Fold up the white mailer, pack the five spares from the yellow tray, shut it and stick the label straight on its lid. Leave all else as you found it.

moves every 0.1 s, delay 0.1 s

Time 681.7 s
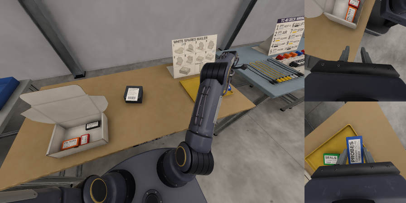C552 R626627381537593494482501402048e556554325 L355601258529594518553500415036e414533231 E482552

R451472462499488500500
R449474462499488500500
R447477464500488500500
R445482466499488501500
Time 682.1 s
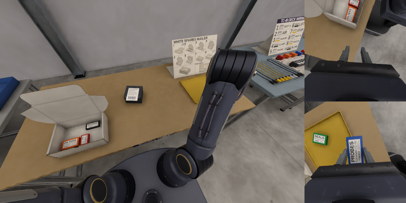C552 R604616365538593501500501400048e550535299 L355601258529594518553500415036e414533231 E482552

R444488469499488501500e530486438
R441492472499488500500
R438495474500487500500
R437499477500487500500
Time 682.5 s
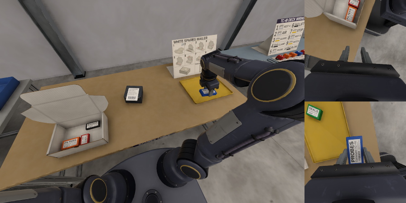C552 R578613354536593508520501402048e566533276 L355601258529594518553500415036e414533231 E482552

R436501477499487500500
R434502477499487499500
R434503478500487500500
R435503478500487500500
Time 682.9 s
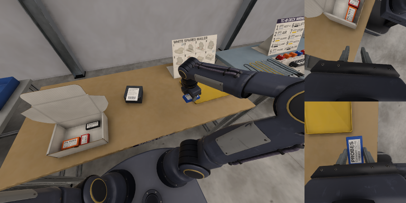C552 R551614344535593515539500408048e571534274 L355601258529594518553500415036e414533231 E482552

R434503478500486500500
R434504479499486500500
R434504479499487501500
R434504478500487501500
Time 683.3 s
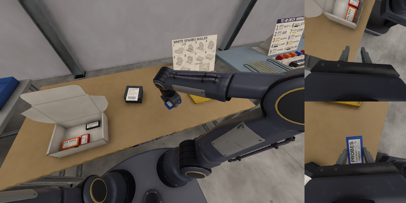C552 R523616335531593522557500418048e559531277 L355601258529594518553500415036e414533231 E482552

R433503478500486501500e454492500
R435503479500487500500e452494497
R434504479500487500500
R434504479499486501500
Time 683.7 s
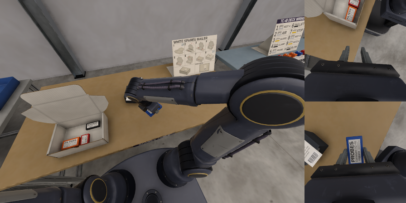C552 R494618326527592528573500431048e540528276 L355601258529594518553500415036e414533231 E482552

R434503479499484501500e454502492
R435503478500481501500e455504490
R434502478500478501500e459507492
R436501479500476501500
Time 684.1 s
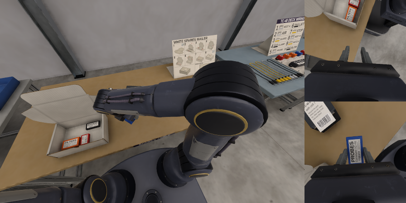C552 R466620317518593534589500454048e521530273 L355602258529594518553500415036e414533231 E482552

R436501479500473500500
R436500478500470500500
R437500479499469501500
R437501478499468501500
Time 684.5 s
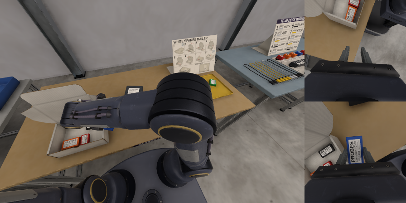C552 R438620308502593538600499495048e508534272 L355601258529594518553500415036e414533231 E482552

R445509481500472501500
R458524485500478501500
R474537491500486501500
R489544497
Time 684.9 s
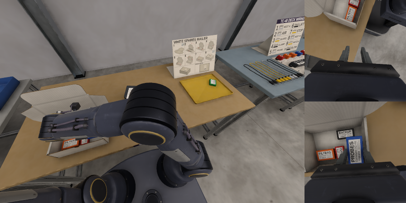C552 R419629301490593536596500528048e496541273 L355601258529594518553500415036e414533231 E482552

R498543500
R501534501500500500500
R501520500500500500509
R502509500
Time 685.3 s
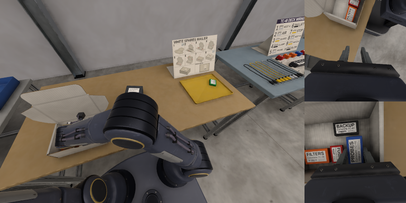C552 R419644301489593536596500529048e489545272 L355601258529594518553500415036e414533231 E482552

hold
R501499500
hold
hold
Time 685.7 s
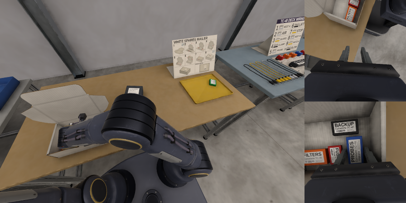C552 R419645301489593536596500529057e489545272 L355601258529594518553500415036e414533231 E482552

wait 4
R502500500
hold
hold
hold
R501475499
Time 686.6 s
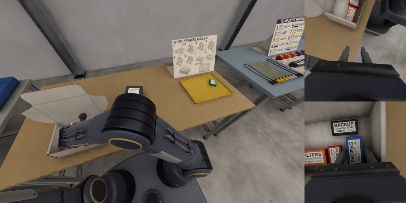C552 R419645301489593536596500529057e489545272 L355601258529594518553500415036e414533231 E482552

R502452500
R508444501500501501500
R517448505500502500508
R536465513500505500500
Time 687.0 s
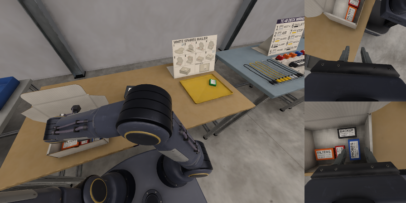C552 R422624302489593536596500528057e500538273 L355601258529594518553500415036e414533231 E482552

R555484520500509500515
R564496523500510500500
R566499524500510499517
R564500526500510499500
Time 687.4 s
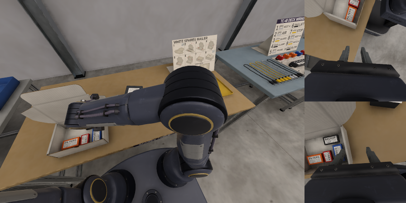C552 R447620312494593537599500515074e519531275 L355601258529594518553500415036e414533231 E482552

R563501528500509500500
R561501532500508500500
R558501535500507499500
R557501539501506499500
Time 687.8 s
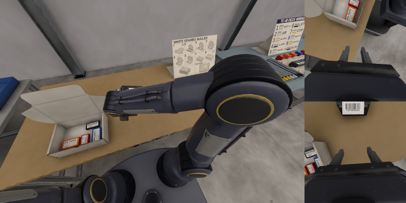C552 R473620325498593537600500503074e538529278 L355601258529594518553500415036e414533231 E482552

R555502542501505500500
R553502542500504500500
R553502543500504499500
R552502542500504499500
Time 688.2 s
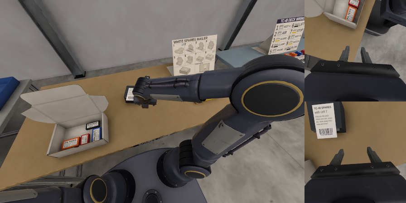C552 R496622343501593537600500497074e550530281 L355601258529594518553500415036e414533231 E482552

R552501544501504500500
R552501543501504500500
R553501543501504500500
R552502541500504500500
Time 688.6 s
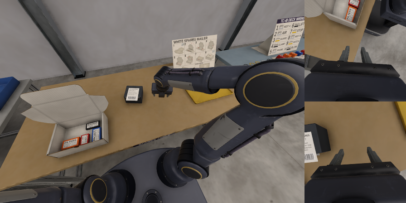C552 R518623362503593537600500491074e555531283 L355601258529594518553500415036e414533231 E482552

R555502541500504500500
R556502538501504500500
R557502535501504500500
R560502533501504499500
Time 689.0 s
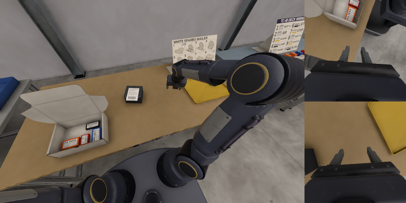C552 R542624379505593537599501485074e554532290 L355601258529594518553500415036e414533231 E482552

R561501530500504499500
R562501526500504500500
R563502524501504500500
R563502522501504500500
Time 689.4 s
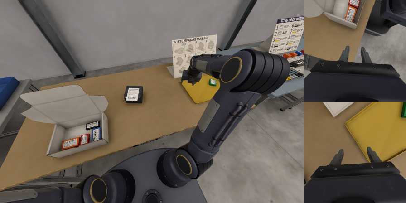C552 R569625391508593536598500479074e556536299 L355601258529594518553500415036e414533231 E482552

R565502522500504500500
R564502522500504500500
R564502521501504499500
R563502521501504499500
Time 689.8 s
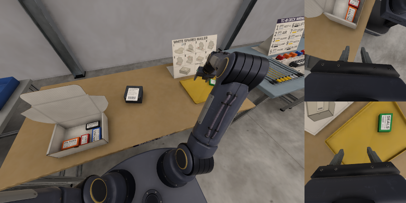C552 R597626401510593536596500473074e562545312 L355601258529594518553500415036e414533231 E482552

R563502521500504500500
R562502520500504500500
R558501519501504499500
R540500513
